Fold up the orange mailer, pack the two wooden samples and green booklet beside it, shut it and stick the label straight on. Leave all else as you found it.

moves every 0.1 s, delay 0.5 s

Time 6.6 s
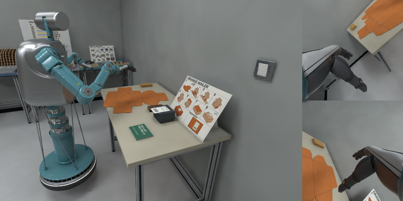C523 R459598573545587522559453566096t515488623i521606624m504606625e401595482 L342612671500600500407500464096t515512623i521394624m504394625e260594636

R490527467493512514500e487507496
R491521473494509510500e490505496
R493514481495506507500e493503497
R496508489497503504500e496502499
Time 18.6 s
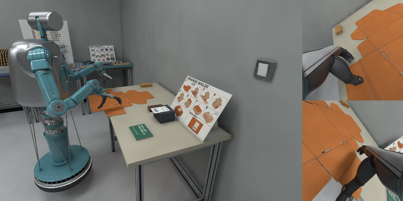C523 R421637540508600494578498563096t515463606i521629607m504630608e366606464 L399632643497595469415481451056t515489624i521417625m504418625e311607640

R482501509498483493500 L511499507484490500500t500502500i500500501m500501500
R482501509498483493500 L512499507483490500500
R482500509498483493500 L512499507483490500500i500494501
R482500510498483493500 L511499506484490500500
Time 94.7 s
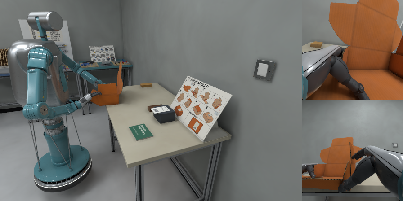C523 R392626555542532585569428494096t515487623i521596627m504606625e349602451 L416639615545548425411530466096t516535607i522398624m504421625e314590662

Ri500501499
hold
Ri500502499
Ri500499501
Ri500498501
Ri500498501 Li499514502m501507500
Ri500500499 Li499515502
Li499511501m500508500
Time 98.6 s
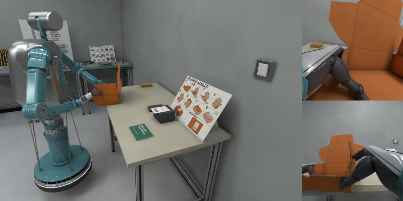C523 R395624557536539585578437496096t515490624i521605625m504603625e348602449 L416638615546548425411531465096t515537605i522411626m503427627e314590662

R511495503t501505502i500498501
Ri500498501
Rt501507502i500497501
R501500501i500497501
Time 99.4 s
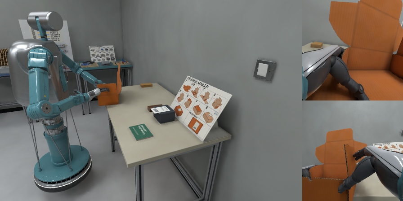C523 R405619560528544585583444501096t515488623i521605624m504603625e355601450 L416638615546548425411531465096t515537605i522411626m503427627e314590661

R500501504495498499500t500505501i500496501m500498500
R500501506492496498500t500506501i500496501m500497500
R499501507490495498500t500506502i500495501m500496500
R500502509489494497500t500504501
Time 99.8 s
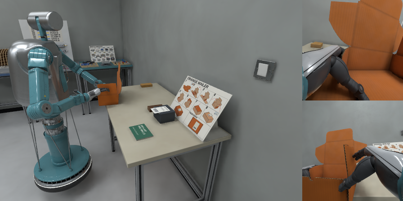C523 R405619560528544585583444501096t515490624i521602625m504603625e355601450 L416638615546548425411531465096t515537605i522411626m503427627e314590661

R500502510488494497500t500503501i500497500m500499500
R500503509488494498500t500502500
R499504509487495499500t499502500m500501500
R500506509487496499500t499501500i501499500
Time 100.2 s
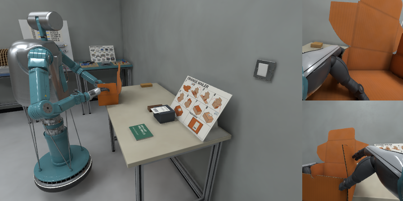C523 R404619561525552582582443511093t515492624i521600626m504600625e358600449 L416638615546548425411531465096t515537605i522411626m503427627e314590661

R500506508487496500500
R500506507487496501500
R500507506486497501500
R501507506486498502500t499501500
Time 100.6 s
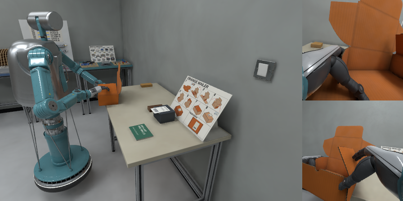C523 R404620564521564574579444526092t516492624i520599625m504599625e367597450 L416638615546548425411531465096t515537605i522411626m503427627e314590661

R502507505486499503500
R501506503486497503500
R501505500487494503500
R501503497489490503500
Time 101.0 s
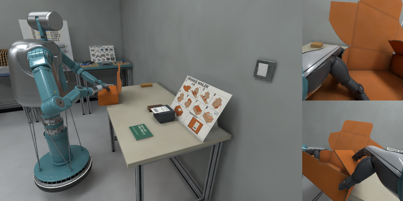C523 R404622566518575564578449538093t516492624i520598625m504600625e375596454 L416638615546548425411531465096t515537605i522411626m503427627e314590661

R500501495490488504500
R500500494490487504500
R500500494491486503500m500497501e521474496
R501501494493486501500
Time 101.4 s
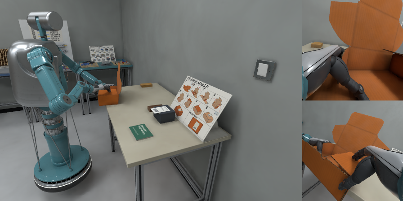C523 R404624567514587547577460550093t516492624i521598625m504602625e383593458 L416638615546548425411531465096t515537605i522411626m503427627e314590661

R502503494496486499500t499500500i500504500m500497501
R502504494498485498500
R502504495499484498500t500499500
R502504495499484497500m501495501
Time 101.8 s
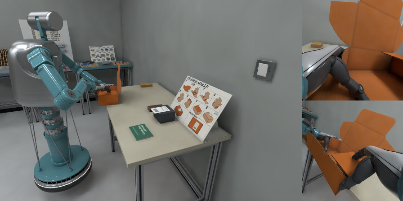C523 R404623565503593537567470568094t516492624i521598625m504604625e391584457 L416638615546548425411531465096t515537605i522412626m503427627e314590661

R502504495499485497500
R502503495499486498500m501495501
R502503496499489498500m500494501
R502503497500493499500
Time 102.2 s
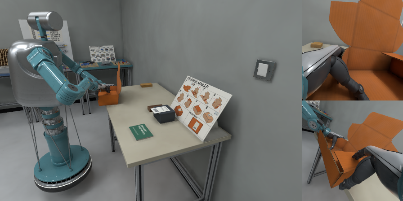C523 R405623562499594535550470581096t515492624i521602625m504605625e395576453 L416638615546548425411531465096t515537605i522412626m503427627e314590662

R501503499500496500500m500494501
hold
Rm500494501
hold
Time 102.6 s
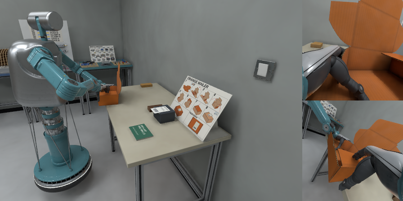C523 R405624560497594534532468589096t515491624i521602625m504604625e398569452 L416638615546548425411531465096t516537605i522412626m503427627e314590662

Rt500505500i500497500m500495500
R501503500499499500500t500510501i500491500m500491500
R502503502500496499500t500514500i500488500m500488500
R502504504502492498500t500512500i500489500m500487500
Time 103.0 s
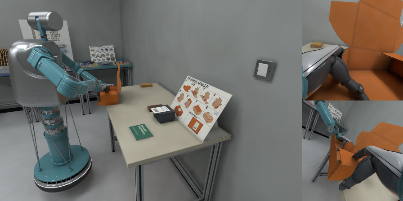C523 R406624560497594535528468590096t515491624i521602625m504603625e398568452 L416638615546548425411531465096t516537605i522412626m503427627e314590662

R503505505503490497500t500511500i500489500m500487500
R504506506504488496500i500488500m500488500
R504506506504488496500t500506500m500488500
R504506506504488496500t500504500i501503500m501502501
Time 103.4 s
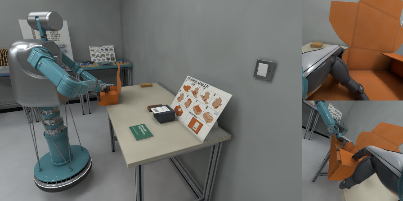C523 R406624560497594535527467591085t515498624i521595626m504601625e399567452 L416638615546548425411531465096t516537605i522412626m503427627e314590661

R504505506504489496500t500503500
R504504505503491496500t500503500m500506500
R503504503501493498500i500494500m500495500
R502503501500496499500t500504500i499491500
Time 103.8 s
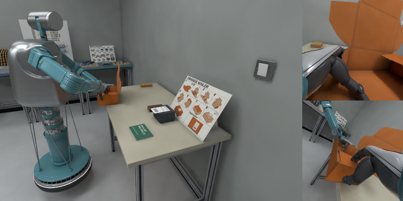C523 R407625563496592540511461591059t515511625i521582626m504588625e405560457 L416638615546548425411531465096t516537605i522412626m503427627e314590662

Rm500494500
Rt500504499i500493499m500496499
Ri500493499m500496499
Rt500503500i500493500
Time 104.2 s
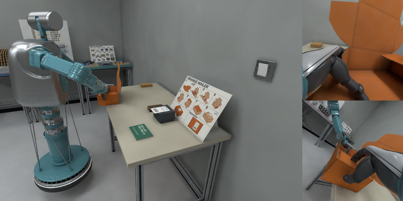C523 R409626565496589545496455589059t515515624i521586625m504591626e411552465 L416638615546548425411531465096t516537605i522412626m503427627e314590662

R500501500t500503500m500497500 Lm501500498
Rt500504500i500494500 Lm502501497
Ri500493499m500497500 Lm503501496
R502502501498498500500t500504499 Lm502504496
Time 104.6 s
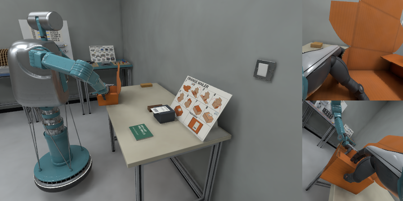C523 R409626565495589545493455589049t516518624i521581625m504584625e411552466 L416638615546548425411531465096t516537605i522412626m503427627e314590662

R508505503493494499500 L498506499m501506497
R513507504489491497500 Lm499509499
R517508504487489496500t500503500
R515508502486491497500m500499500e508468547
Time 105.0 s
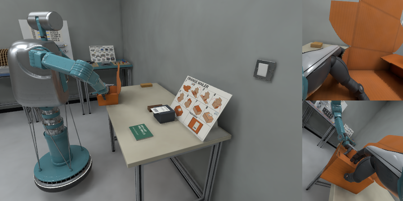C523 R409626565495589545493455589047t515519624i521579626m504582625e411552466 L416639615546548425411530466096t516537605i522412626m505425625e314590662

R510509500484495497500t500503500i499495500m500498500e503476535
R504510498483499496500i499494500e501486526
R501509498484500496500t499502500m500498500e500490521
R500509498486500496500t499502500i500495500m500498500e499492518
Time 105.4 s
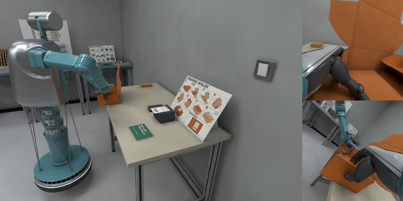C523 R413629566493594533481467592042t516522624i522576625m504580625e416540481 L416639615546548425411530465096t516537605i522412626m505426625e314590662

R501507499488500497500t500504500i500495500m500497500e499494516
R501506500492500498500t500505499i500494499m500497500e499496512
R501504500496500499500t500506499i500493499m500496500e500499506
Rt500506499i500493499m500496500
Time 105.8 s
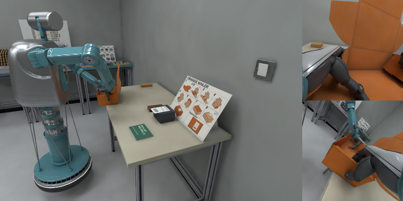C523 R415632565497599510476489597036t516524624i521573625m504578625e417533493 L416638615546548425411531465096t516537605i522412626m505426625e313591662

Rt500506499i500493499m500496499
Rt500506498i500491498m500496499
R500501500t500506498i499490498m500496499 L500500500500500500500
Rt501506499i499489498
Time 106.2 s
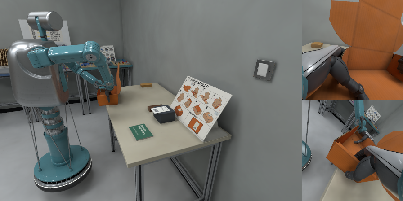C523 R416634564500600499476501597029t516528623i521570625m504575625e417531497 L416639615546548425411531465096t516537605i522412626m505426625e314590661

Rt501507499m500498500
Rt501509498i500489498m500497500 Li500505500m499503501
R501501499t501511497i500488497m500496500 L500502500i500507500m499504501
Rt501513496i499487496m500496499 Li500507500m499506500
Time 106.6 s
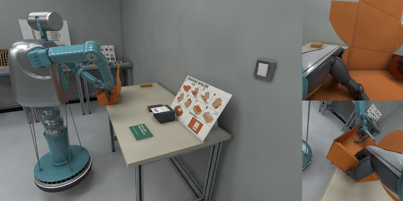C523 R416634564500600498476502597020t516534622i522568625m504570624e417531498 L416638615546548425411530465096t515537605i522412626m505426625e313591662

Rt501514495i499486496m500496499 L499504500502501498500i500505500m500507499
R500502498t501515495i499485496m500496499 L497507499503502497500i500503500m501507497
R500502498500501500500t501516494m500496499 L496509499i500502500m501507496
Rt502517494i499484495m500495499 Lm502506496
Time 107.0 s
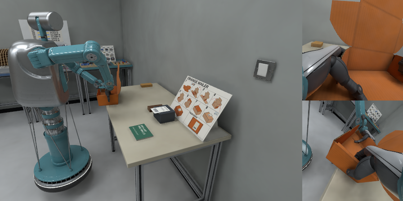C523 R416634564500600498476502597017t516535623i521566625m504567624e417531498 L416638615546547425411529464096t512537605i522414626m504426626e313591662

Ri499484495 L497508499503501499500i500501500m502506496
hold
Rt502514495i500486496m500497499
Rt501511496i500489496m500499499 L497507499
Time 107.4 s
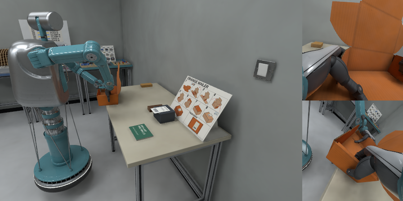C523 R416634564500600499476502597015t515536623i521565625m504566624e417531497 L416638615546547425411531465096t514537605i522417625m504427626e314590662

Rt502517493i499486495m500497499
Rt503521491i499483494m500495498
R500502500501499501500t503523490i499481493m500494498
R500501499505499502500t503523490i499481493m500494498
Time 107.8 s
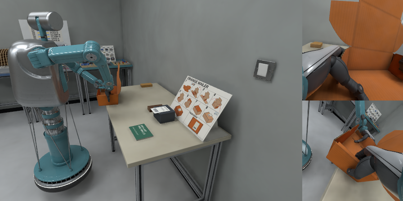C523 R416634564501600499477502597012t515537622i521563625m504564624e417531497 L416638615545549425411530466096t515537605i522416625m506426625e314590662

R500500500510500502500t503522490i499484494m500496499
R500499499511500502500t503524489i499483493m500496499
R500499500508500502500t503525488i498481492m500495498
R500499502500500500500t503525488i498480492m500493498
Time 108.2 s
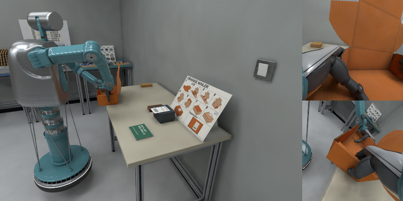C523 R416635563500600499477501597005t516540621i521559624m504561623e417531497 L416639615545549425411530466096t515537605i522416625m506426624e314590662

R500500503494500499500
R500500503494500499500
hold
hold
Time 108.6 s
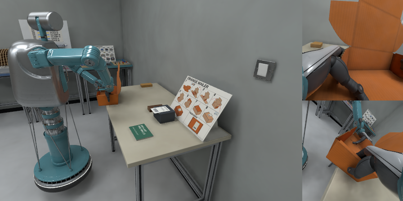C523 R416635563498599510477489597004t516541622i522559625m504560623e417539486 L416639615545549425411530466096t515537605i522416625m506426624e314590662

L497497500t491499500m499501501
L495488505500501499500t495500500i500501500m499501500
L490485521497501502500t501500500i500499500m500500499
L484489539495502506500m501500499
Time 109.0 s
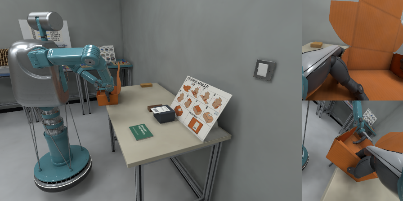C523 R416634563499600505477495597003t517540622i524558625m504559624e417535491 L416639615545549425411530466096t515537605i522416625m506426624e314590662

L480493548494502509500i500497500m501498500
Rt502526487m501493496 L479495549494502511500t502500500i500489500m500489501
R502500500500498500500 L483497539495502509500i500479499m499478501
R504500500500497500500 L488498528496501506500t501500501i500471492m499470500
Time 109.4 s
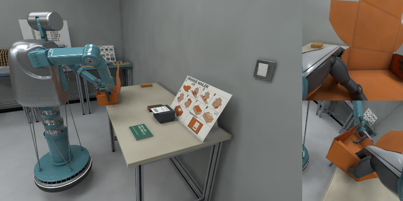C523 R416634564499600505477495597004t517541622i524558625m504560624e417535491 L414635619544549424410528466096t511537605i521416625m505426625e312586666

R507501501500496500500 L494499514498500504500i500471484m499470493
R508500501500494500500 L498499505i499480486m499472487
R510500501500492500500 Li500486487m500479486
R511501502500492500500i495480491 L500501500i500493493m500486491
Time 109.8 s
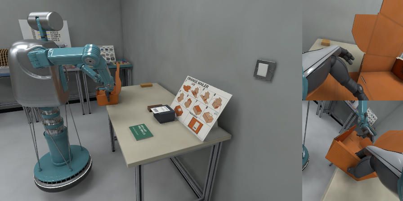C523 R416634564498600505477495597003t517541622i524558625m504560624e417535491 L406633636536548420407514466096t514537605i522408626m505419625e311570675

R511500502500492500500 Lm500491494
R510500502500493500500e500509500
R508500501500494500500 Lm500498498
R506501500500496500500
